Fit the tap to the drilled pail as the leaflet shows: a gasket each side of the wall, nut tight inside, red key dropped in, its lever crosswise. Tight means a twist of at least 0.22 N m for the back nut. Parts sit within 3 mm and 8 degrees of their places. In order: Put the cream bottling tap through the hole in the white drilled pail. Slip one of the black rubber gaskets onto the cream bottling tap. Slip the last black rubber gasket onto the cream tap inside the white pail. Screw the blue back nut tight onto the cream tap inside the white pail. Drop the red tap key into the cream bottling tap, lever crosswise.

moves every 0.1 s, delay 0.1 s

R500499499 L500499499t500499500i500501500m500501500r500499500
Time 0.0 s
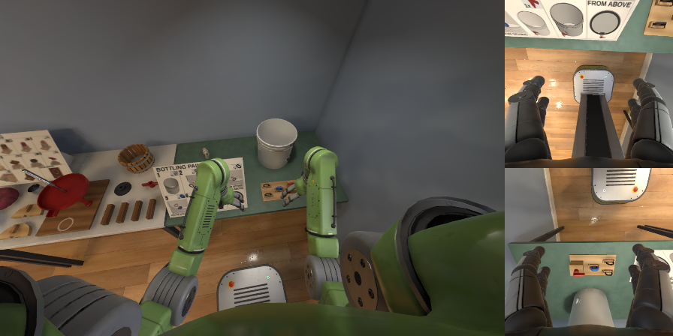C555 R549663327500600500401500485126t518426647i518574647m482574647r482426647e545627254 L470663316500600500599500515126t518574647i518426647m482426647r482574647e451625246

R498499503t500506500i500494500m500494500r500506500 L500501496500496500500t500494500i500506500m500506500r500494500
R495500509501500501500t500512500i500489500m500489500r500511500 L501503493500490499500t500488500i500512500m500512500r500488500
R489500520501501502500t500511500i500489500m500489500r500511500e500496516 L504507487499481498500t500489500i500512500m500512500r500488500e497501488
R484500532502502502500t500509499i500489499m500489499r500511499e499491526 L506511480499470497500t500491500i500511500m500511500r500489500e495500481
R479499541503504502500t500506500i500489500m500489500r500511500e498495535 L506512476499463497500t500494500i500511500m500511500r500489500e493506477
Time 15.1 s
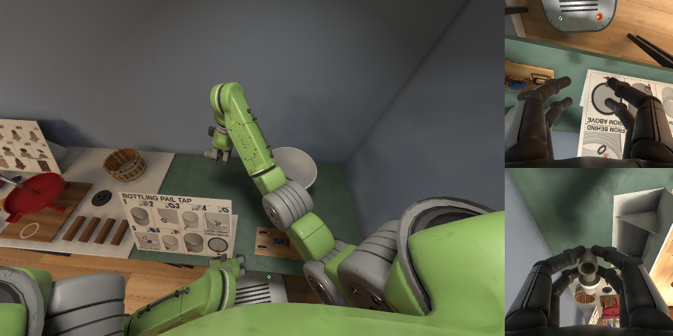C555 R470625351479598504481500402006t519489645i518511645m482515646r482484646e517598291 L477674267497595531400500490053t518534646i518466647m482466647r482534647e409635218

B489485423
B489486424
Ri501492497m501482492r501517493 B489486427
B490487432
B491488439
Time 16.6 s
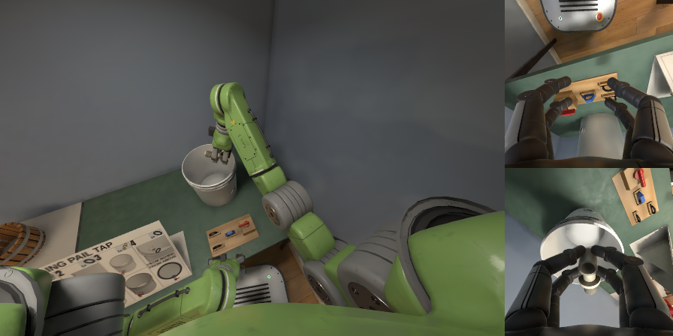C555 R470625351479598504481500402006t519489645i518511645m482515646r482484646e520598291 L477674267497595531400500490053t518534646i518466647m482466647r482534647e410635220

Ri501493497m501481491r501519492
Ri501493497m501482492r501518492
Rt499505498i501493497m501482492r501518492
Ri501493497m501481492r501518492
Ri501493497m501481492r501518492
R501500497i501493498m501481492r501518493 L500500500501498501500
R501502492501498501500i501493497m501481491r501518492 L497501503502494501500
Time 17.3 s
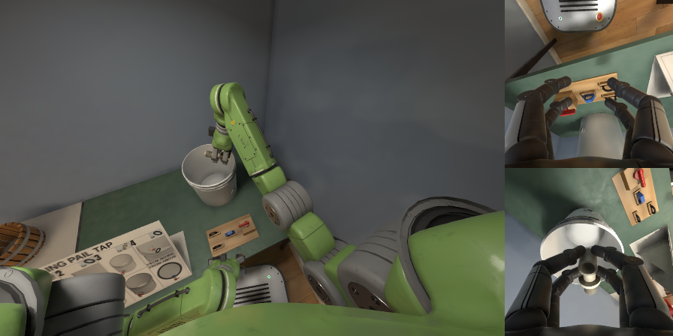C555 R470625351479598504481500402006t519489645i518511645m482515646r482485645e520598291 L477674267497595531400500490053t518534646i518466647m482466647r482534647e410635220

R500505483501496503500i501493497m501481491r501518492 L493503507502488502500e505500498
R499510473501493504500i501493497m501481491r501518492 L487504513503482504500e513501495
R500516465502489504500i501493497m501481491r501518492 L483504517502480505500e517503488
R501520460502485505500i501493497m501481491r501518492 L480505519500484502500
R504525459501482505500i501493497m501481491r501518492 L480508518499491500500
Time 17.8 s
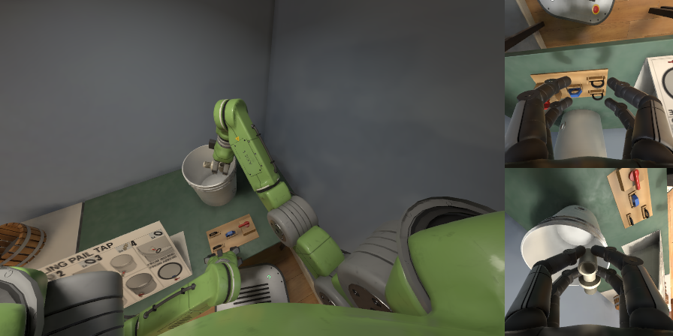C555 R469631340474596504492502400006t518489645i518511645m482515645r482485645e524606281 L471677273484594532406496466053t518534646i518466647m482466647r482534647e415636218

R506530461500478504500i501493497m501481491r501518492 L483513515499497497500
R508535465500473502500i501494498m501481492r501518492 L488516511499500496500
R510539470500468500500i501494498m501481492r501518492 L493515507500501497500
R510541476500465498500i501494498m501481492r501518492 L496512503501502498500
R509541483500463496500i501494497m501481491r501518492 L499506501
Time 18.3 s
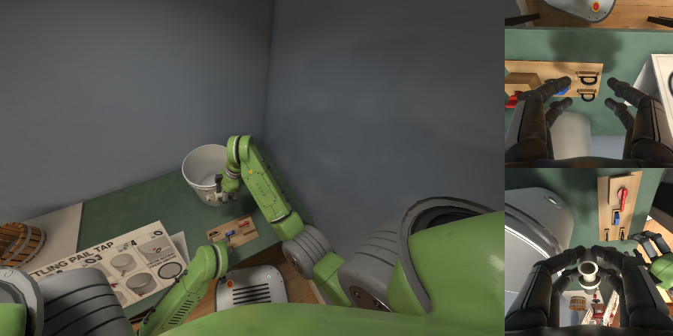C555 R472648320469595492538504407006t518489645i518511645m482515645r482485645e533617268 L462684281486595528409499459053t518534646i518466647m482466647r482534647e422636205

R507539489501463495500i501494497m501481491r501518492 L500502500
R505535493503465495500i501494497m501481491r501518492
R503528495504471496500i501494498m501481491r501518492e495496502 Le499501500
R502518497503481497500i501494498m501481491r501518492
R501509498502490498500i501494498m501481491r501518492
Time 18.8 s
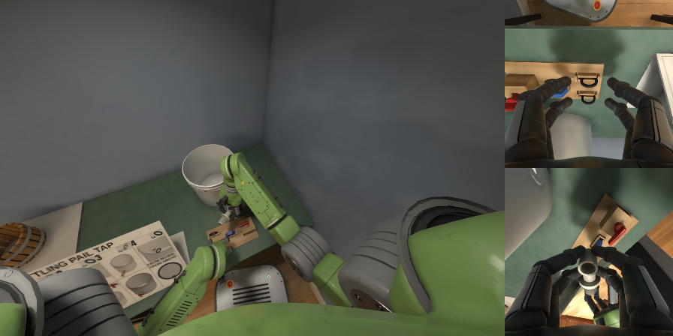C555 R476669314488597480587501450006t518489645i518511645m482515645r482485645e532617267 L462686281487595529408500460053t518534646i518466647m482466647r482534647e422636203

R501504499501495499500i501494498m501481491r501518492
Ri501494498m501481491r501518492
Ri501494498m501481491r501518492
Ri501494498m501481491r501518492
Ri501494498m501481491r501518492
Ri501494498m501481491r501518492
Ri501494498m501481491r501518492 L501501499
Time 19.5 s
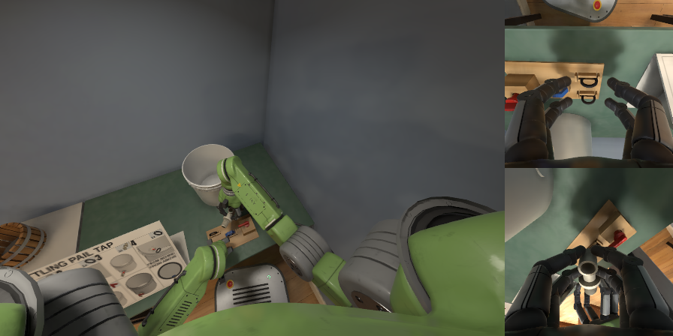C555 R476671314492598481591500459006t518489645i518511645m482515645r482485645e531616267 L462686281487595529408500460053t518534646i518466647m482466647r482534647e422636204

Ri501494498m501481491r501518492 L501505499
Ri501494498m501481491r501518492 L500511500499500500500
Ri501494498m501481491r501518492 L500517501
Ri501494498m501481491r501518492 L500520500
Ri501494498m501481491r501518492 L500518499
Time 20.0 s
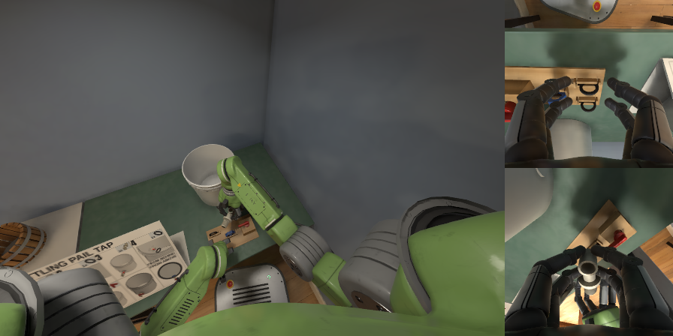C555 R476671314492598481591500459006t518489645i518510645m482515645r482485645e531616267 L462692281487595528408499460053t518534646i518466647m482466647r482534647e423636203

Ri501494498m501481491r501519492 L501514499
Ri501494498m501481491r501519492 L501509499
Ri501494498m501481491r501519492 L500504499
Rt499504498i501494498m501481491r501519492 L500501500
Ri501494498m501481491r501519492
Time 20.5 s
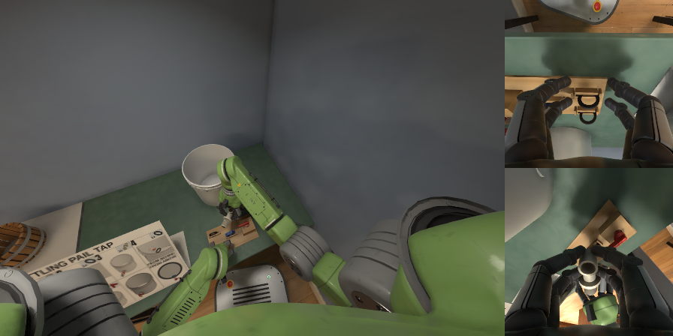C555 R476671314492598481591500459006t518489645i518510645m482515645r482485645e531616267 L462698281487595528408500460053t518534646i518466647m482466647r482534647e422636203

Ri501495498m501481491r501519492
Ri501495498m501481491r501519492
Ri501495498m501481491r501519492
Lt500498500i500502500m500502500r500498500
Lt500493500i500508500m500508500r500492500
Lt500495500i500505500m500505500r500495500
Lt500496500i500507499m500507499r500493499
Li500502500m500502500r500498500
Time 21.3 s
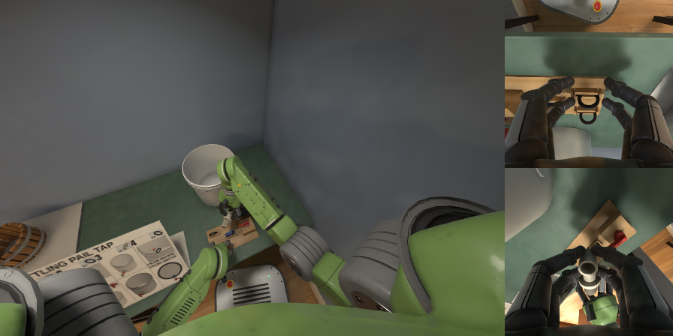C555 R476671314492598481591500459006t518488645i518510645m482515645r482485645e531616267 L462698281487595528408500460042t518529646i518471647m482471647r482529647e422636203

Lt500495500i500505500m500505500r500495500
Li500504500m500504500r500496500
Lt500496500i500504500m500504500r500496500
Lt500497499i500506498m500507498r500493498
Lt500493498i500512496m500513496r500487496
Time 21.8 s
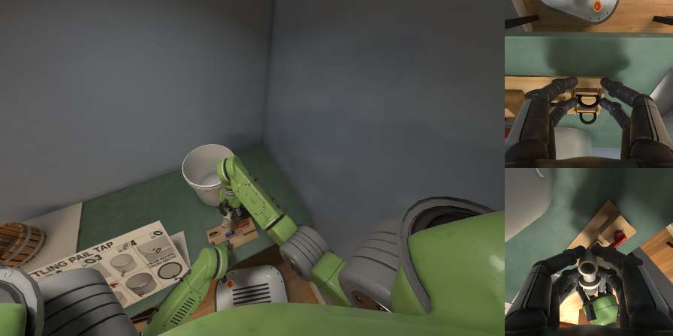C555 R476671314492598481591500459006t518488645i518510645m482515645r482485645e531616267 L462698281487595528408500460031t518524646i518476646m482475647r482525647e422636203

Lt500490496i500516494m500518494r500482494
Lt500492497i500512496r500484494
Lt500505502i500491504m500501501r500500501
L501499499i500487505
hold
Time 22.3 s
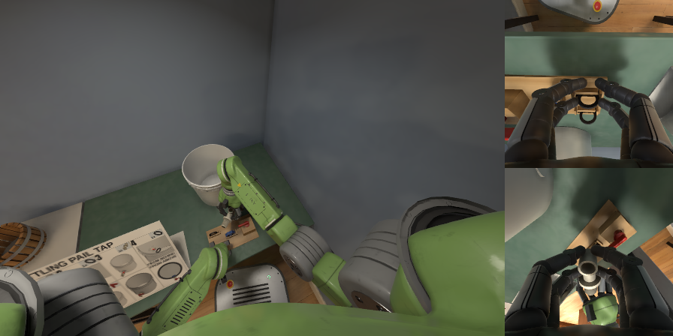C555 R476671314492598481591500459006t518488645i518510645m482515645r482485645e531616267 L462698281487595528408500460017t518518645i518486644m482475647r482524646e422636203

L500496500
L500492500m500503499r500498500
L501485499
L501480499m500503499r500497499
L500475500500505500500m500503499
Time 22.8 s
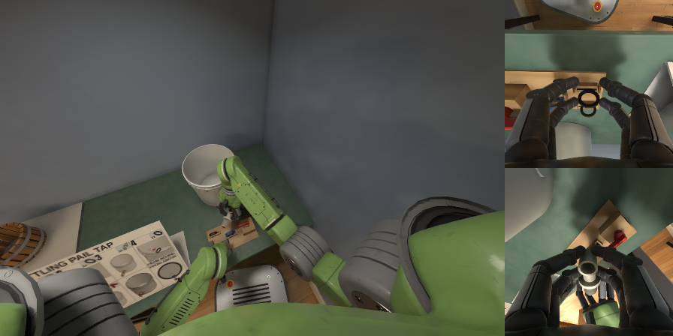C555 R476671314492598481591500459006t518488645i518510645m482515645r482485645e531616267 L462692281488595528408500460029t518523646i518478646m482476647r482525647e422636203

L500472500500512499500r500496499
L500471500500520499500
L501472501499527500500r500496499
L502475505499532500500m500504499
L503479508499533500500r500495499
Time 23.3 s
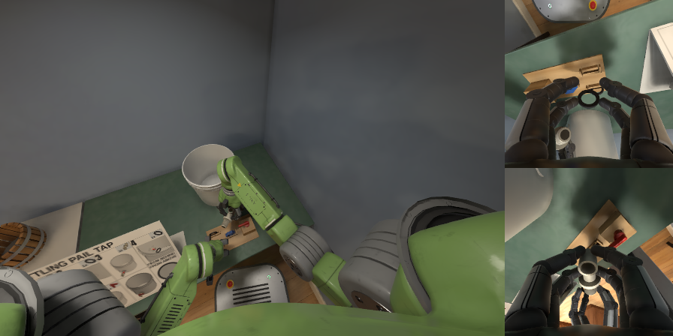C555 R476671314492598481591500459006t518488645i518510645m482515645r482485645e531616268 L462677282499596529400501494029t518523646i518478646m482476647r482524647e426634198

L504483512500530501500
L506487516501526501500
L505493514501517501500m500505499
L504496510501509500500r500495499
L502499505500504500500
